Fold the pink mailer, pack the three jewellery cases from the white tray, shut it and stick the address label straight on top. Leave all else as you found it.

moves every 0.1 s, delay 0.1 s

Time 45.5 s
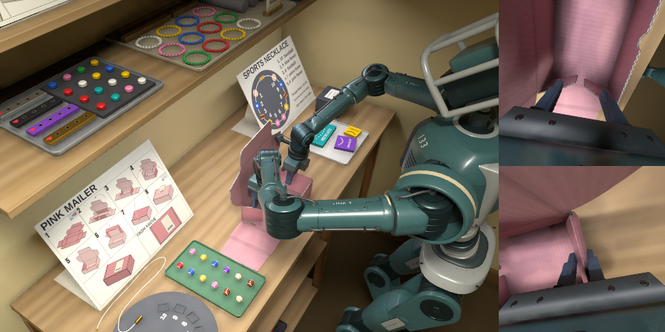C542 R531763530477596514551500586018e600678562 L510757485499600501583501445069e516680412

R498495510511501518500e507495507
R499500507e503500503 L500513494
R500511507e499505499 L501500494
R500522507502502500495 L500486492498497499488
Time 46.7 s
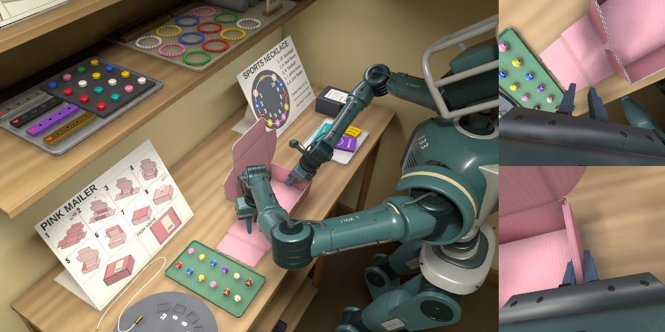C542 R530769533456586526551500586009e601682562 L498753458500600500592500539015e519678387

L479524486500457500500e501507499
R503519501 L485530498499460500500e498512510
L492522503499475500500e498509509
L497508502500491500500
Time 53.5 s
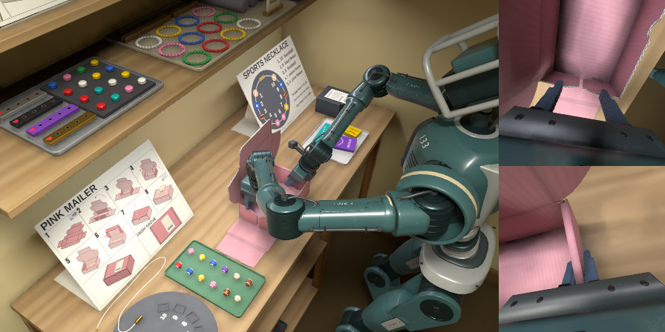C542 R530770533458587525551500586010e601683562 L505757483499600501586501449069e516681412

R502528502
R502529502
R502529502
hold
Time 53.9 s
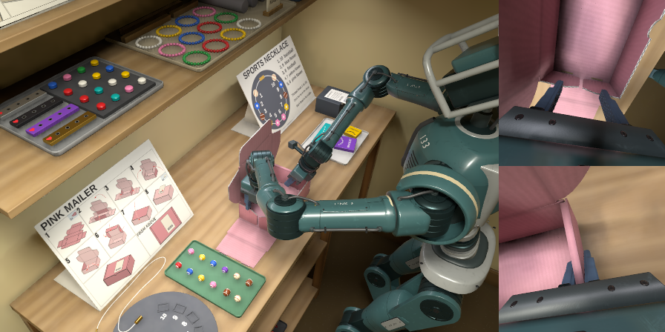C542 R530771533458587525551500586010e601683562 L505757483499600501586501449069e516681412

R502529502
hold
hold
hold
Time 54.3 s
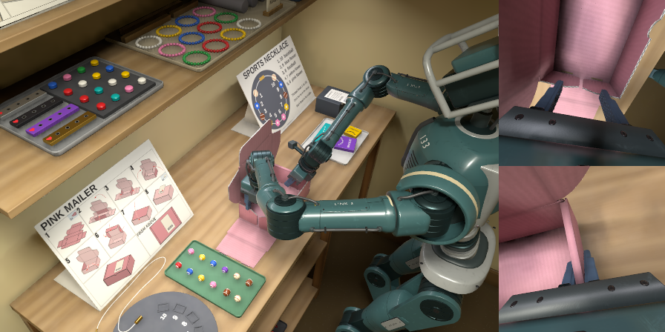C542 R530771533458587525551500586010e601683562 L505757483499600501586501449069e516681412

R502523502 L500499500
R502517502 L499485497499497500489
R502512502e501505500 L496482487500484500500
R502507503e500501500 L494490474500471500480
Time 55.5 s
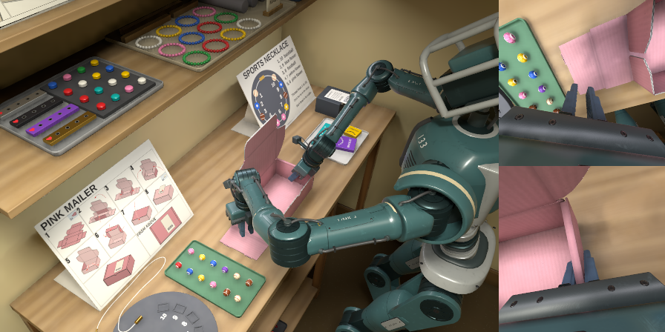C542 R535770540458587525552500585010e606681567 L493757460500600500584500554009e518681392

L486535488500468500500e501512502
L488541491500473500500
L493533496500484500500
L498520499
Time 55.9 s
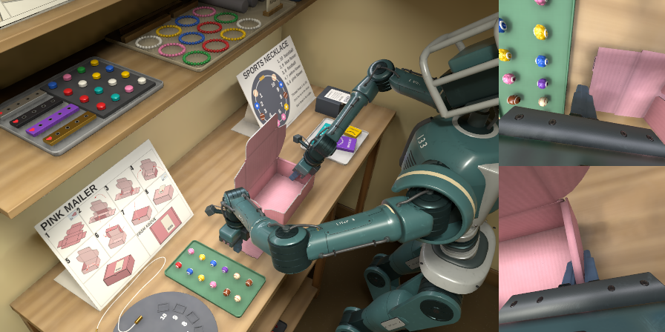C542 R535770541458587525552500585010e606681567 L487772455501600500553500585000e518687394

hold
L500507500
hold
hold
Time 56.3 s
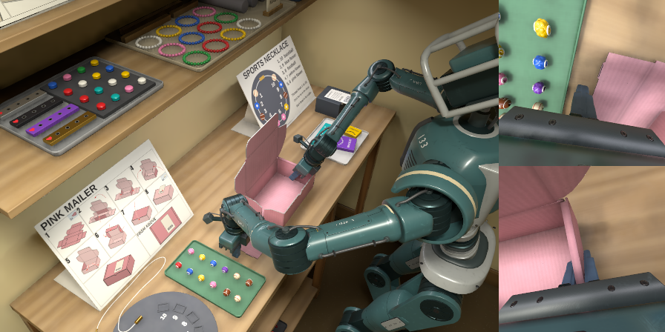C542 R535770541458587525552500585010e606681567 L487774455500600500551500586000e518687394

L501506504
L503505509
L504504513500502500500
L505503517502503499500
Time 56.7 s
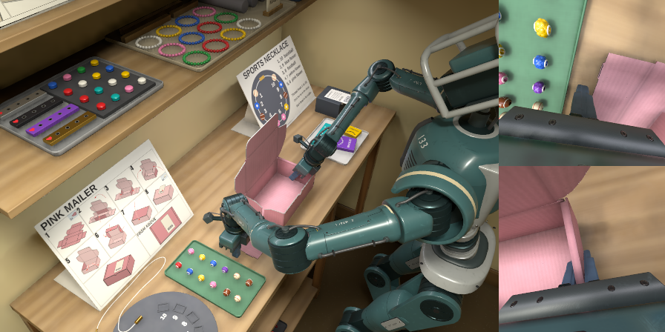C542 R535770541458587525552500585010e606681567 L487774456500600499551501586000e518687396

L504497514508502495500
L504492508516501490500
L504489505526501484500
L504488506533501480500
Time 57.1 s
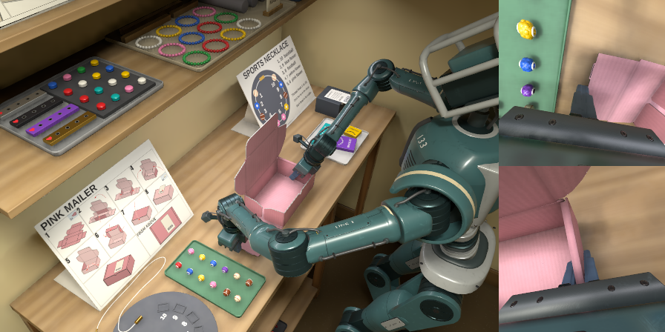C542 R535770541459587525552500585010e607680567 L489771459513597520550476583000e520689390

L504490508537501478500
L504491510536501479500
L509491516525500486500e504516502
L513491523513500494512e501505503
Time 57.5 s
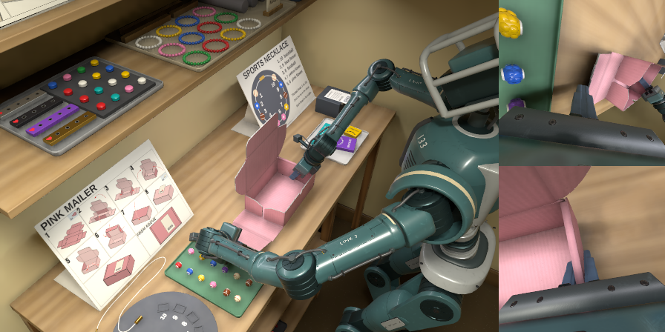C542 R536770542459588525552499586010e607680567 L491768463537571560537430561000e524698386

L515489526
L516488525500501500527
L515485524
L518483528500501499528
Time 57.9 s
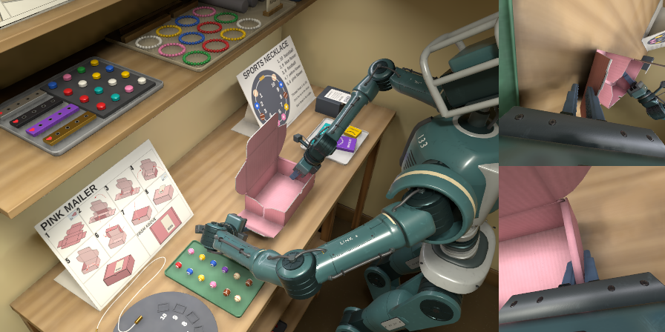C542 R536770542459588525552500585010e607680568 L496761472538569562536427559025e523697386

R498506496 L516485526503500498500
L514486523505500497525
L514489523506500497500
L513493523506501497523
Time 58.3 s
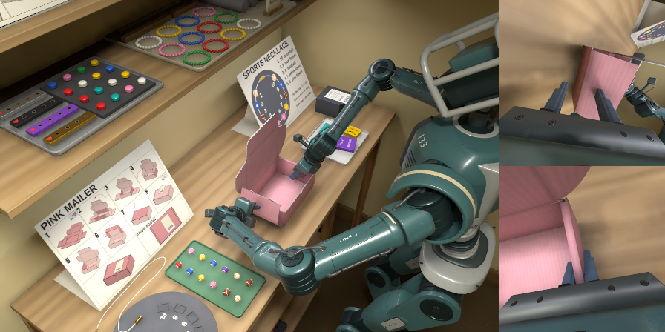C542 R536770542459588525552500586010e607680568 L503755482540563566533423554059e523697388

L513497522506501496500
L512500520506500496500e499507510
L511504518505500497500
L509506517504500498500
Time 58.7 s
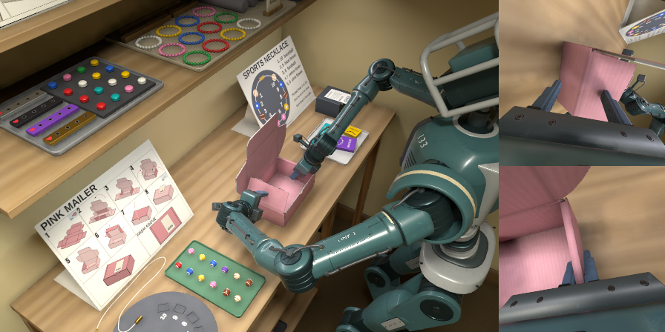C542 R536770542459588525551500586010e607680568 L508755491544555571529417547075e523700392

L505505510502500498500
hold
hold
hold
hold
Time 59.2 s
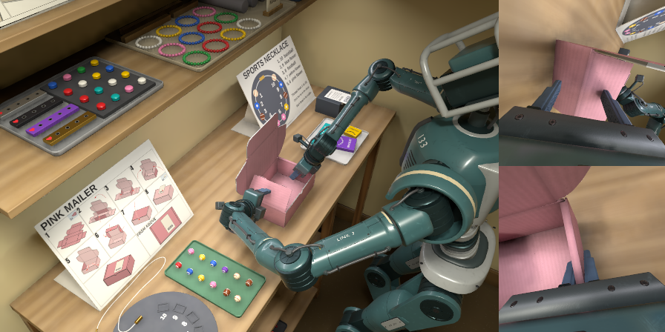C542 R536770542459588525551500586010e607680568 L510756493545553572528415545075e523702394

L503506504490499506493
L506510508480499512486
L507511508477499514500
L505512505476500514489e488472524
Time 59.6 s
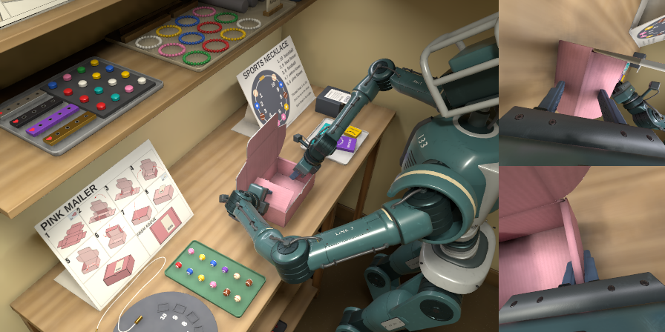C542 R536770542459588525551500586010e607680567 L511758496535573558538432563061e520695397

L503512503476500514500e489472531
L501512501476500514491
L498511500476500513500
L497511501477500513490
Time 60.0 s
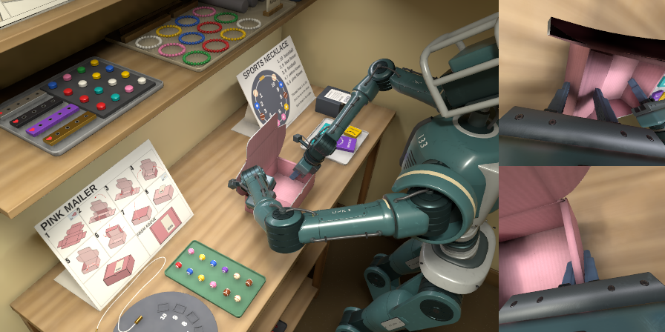C542 R536771542459588525551500586010e607680567 L512762496517594528549467581044e516684411

L495513500477500513500
L493511501480499515490
L488507500493498521484e502486518
L484501501509499527490
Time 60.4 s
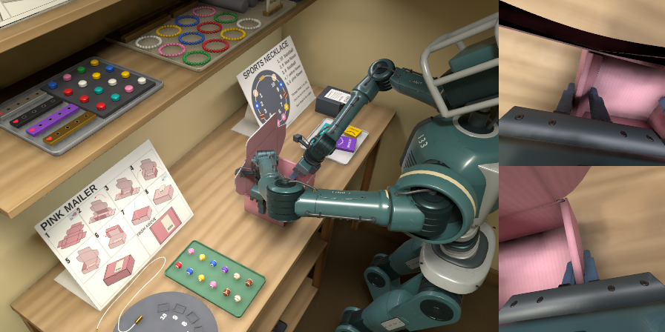C542 R536771542459588526553500585010e606680567 L509765496492600503551501586024e517678426

L485496500517500529490
L487495498518499529490
L492497499511498519490
L495501499504498508492
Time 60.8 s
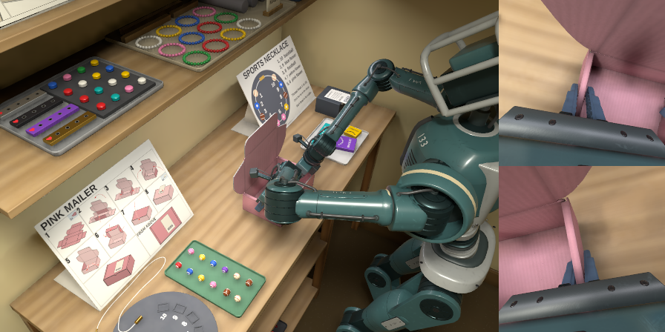C542 R535770542459587526553500585010e606680567 L505763496459588526552499585013e516676418

L496512500
L497523501
L498528499e502515509
L498529498
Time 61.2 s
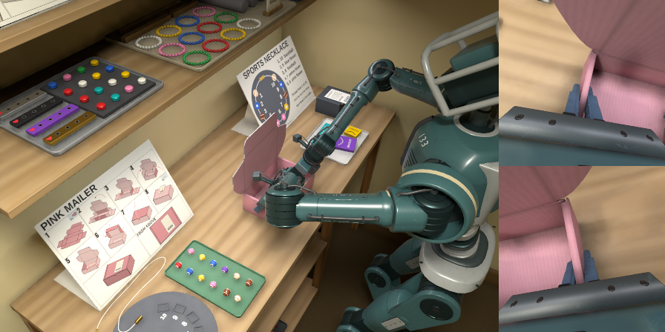C542 R535770542459588525553500585010e606680567 L504767496457586527552499585011e516679419

L498527497
L498524496
L499520496
L499519496498499499497
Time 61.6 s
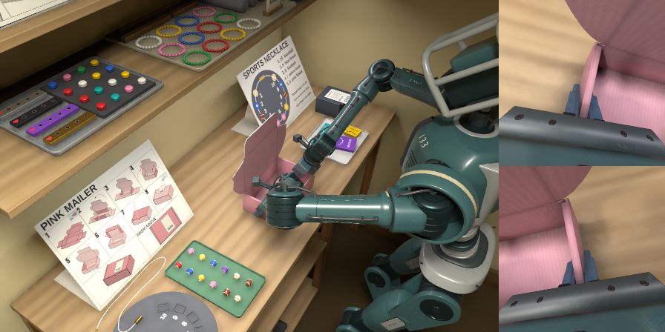C542 R535770542459588525553500585010e606680567 L504771496457586527552500585010e516682420

hold
hold
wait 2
R501510498501498502510
R501514498501498502507
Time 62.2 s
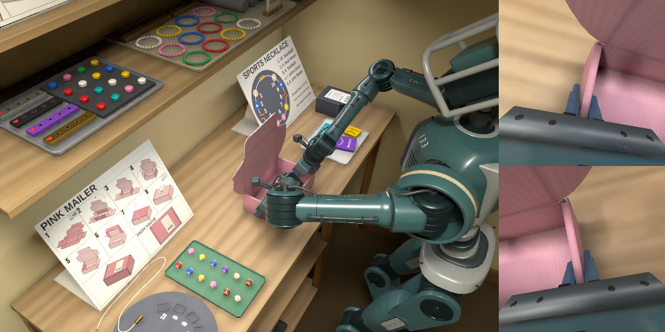C542 R535770542459588525553500585013e606681567 L504771496458587526552500585010e516682420

R501518499
R502521499
R502522499
hold
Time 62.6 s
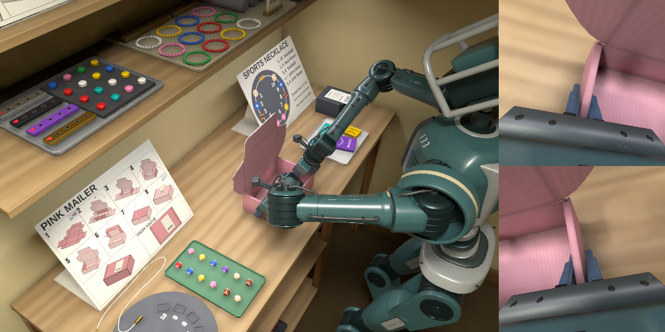C542 R535771541458588524552501586017e606681567 L504771496458587526552500585010e516682420

R502521500
hold
hold
R503505501502500502512 L499505498500498501518
R503488502e506490506 L500492499
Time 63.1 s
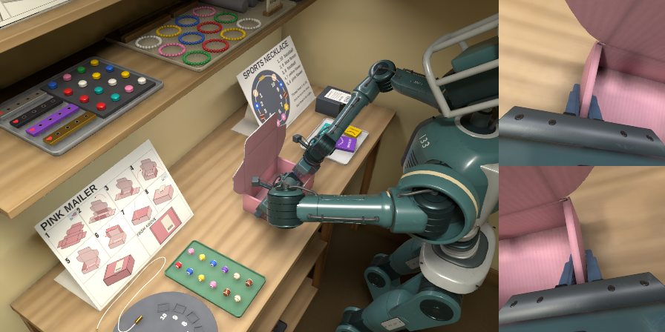C542 R535771541459588524552501586018e607681567 L504771495458587525552500586015e516682420

R502470502e507479507 L502473500e498484495
R500455500e507472507 L504456499e497472491
R500452499e509471506 L505452497e498471489
R502457501500497500509e510472505 L504457496500499497500e499474485
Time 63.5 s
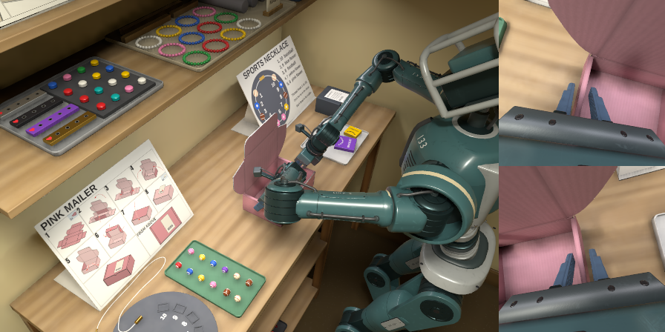C542 R536754542457587526552500586028e610670570 L506756495457586525551500586028e516672416

R516466508502485495500e525472513 L501465492503495486500e499480475
R532478515503472491510e540474520 L499474488506490475500
R540492524503466489500e548481521 L495480486507487469500
R541501531503464488511e549487518 L490482486508486467500
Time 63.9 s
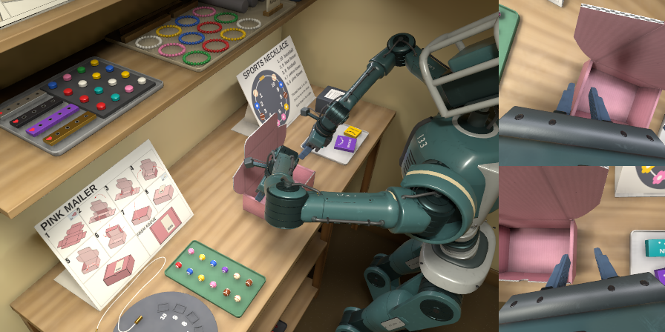C542 R547744548460590515519492598047e625659577 L505743490482594527536481591028e516666404

R541508534503464488500e545493514 L487484486508487467500
R540511535504464489510e541498511 L485484486508487467500
R538512535504464489500e539510510 L486484489508487468500
R538513535504464489510e538523509 L487485492508487468500
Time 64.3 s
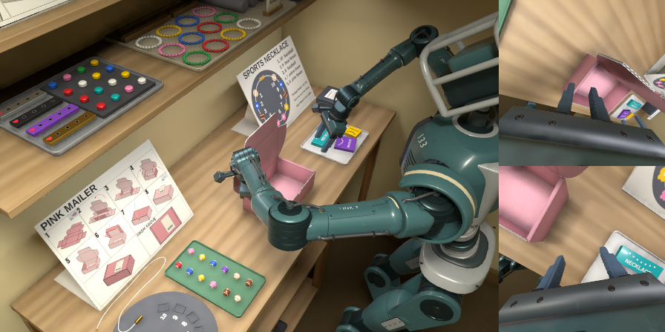C542 R564748563471596502467488593066e643659583 L499736485520590539503460592028e517671395

R538514536504464489500e536527507 L488483497508487468500
R539514536504464489511e527519503 L490481502508487468500
R539514535504464489500e521515501 L492481508508487468500
R538514535504464489506e517513501 L492480513508487467500e498524522
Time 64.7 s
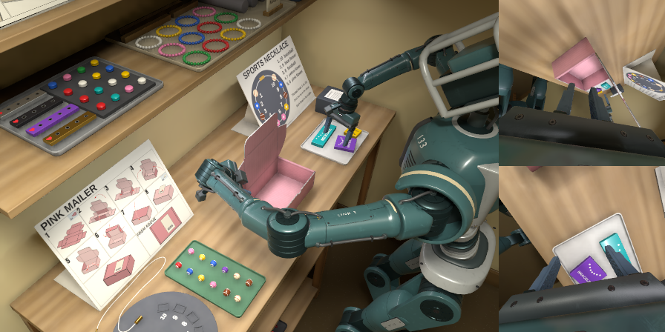C542 R581753579488599497423492563085e657668584 L494728485549567555465457583028e516679399

R532518530504470490500e509509500 L493478516508487468500e500528522
R526521524503476492500e502506500 L494480515508487468500e502531520
R514515513502486496500e500504500 L493481515507487468500e505532518
L493479515507487468500e507530514
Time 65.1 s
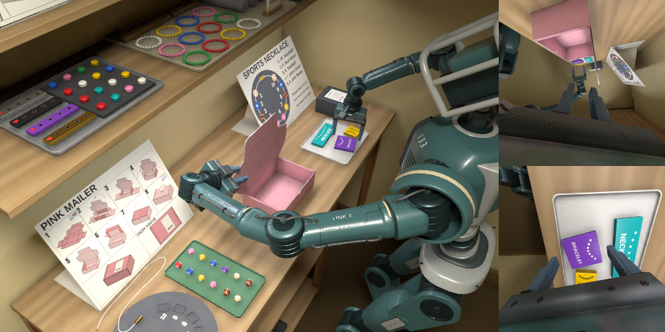C542 R592761589500600499405500532090e659671585 L491718492561532572432474569028e517691407

L494479515508487468500e508529508
L494480514508487469500e508529504
R500500500 L495487509505492480500e508520501
L498495504502497493500
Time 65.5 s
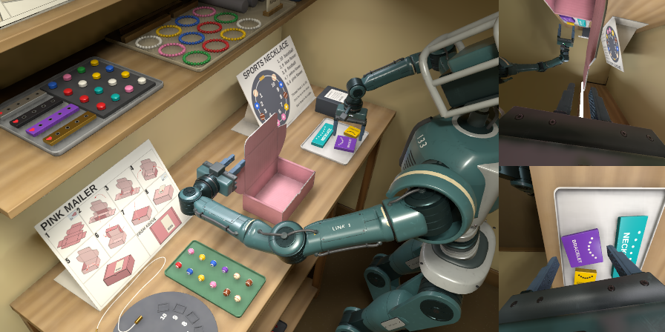C542 R592761589500600500405500532090e659671585 L489711497555500584416500555028e521702410

hold
hold
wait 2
L501500499
L502499499
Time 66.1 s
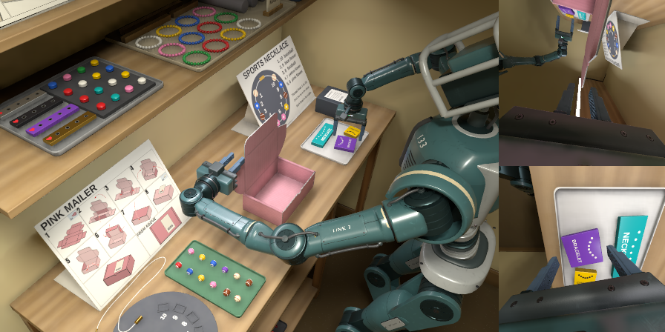C542 R592761589500600500405500532090e659671585 L489710497554500584416500554028e521702410

hold
hold
hold
R501511502
R502521504 L500500500
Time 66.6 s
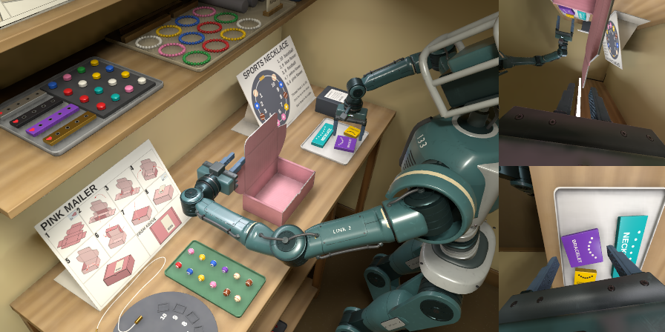C542 R592761589500600500405500532090e659672585 L489710497554500584416500554028e521703409

R502522503
R501517501
R500509500
R500503500
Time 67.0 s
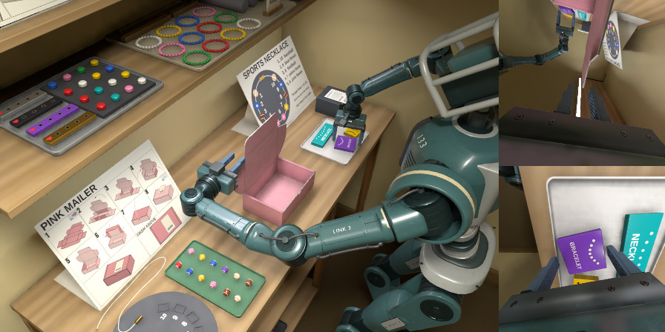C542 R593769590500600500405500532090e657675585 L489710497554500584416500554028e521702409

hold
R500500500500500500483
hold
hold
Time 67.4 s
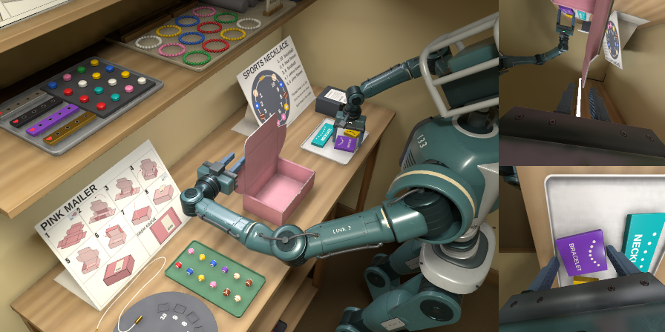C542 R593770590500600500405500532080e657675585 L489710497554500584416500554028e521702409

hold
R500498500
R500489500
R500479500
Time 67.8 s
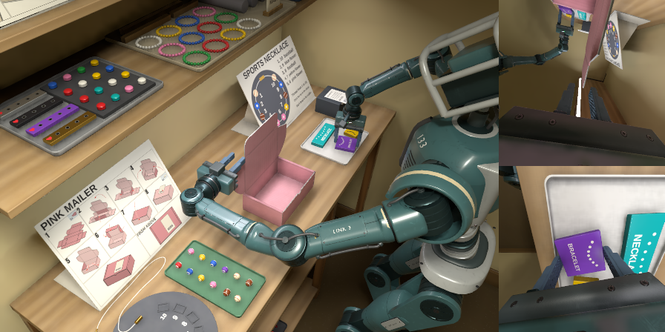C542 R593769590500600500405500532076e657674585 L489710497554500584416500554028e521702409

R500474500
R500475500
R500485500
hold
